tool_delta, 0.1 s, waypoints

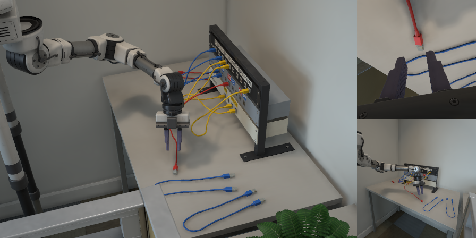R -59 1024 1267, -2 94 -34, 100 0 -7, 28. Base. Camera 1111, -2 58 81, 100 4 0

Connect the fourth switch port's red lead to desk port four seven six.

R508506543503475506500 B500500500
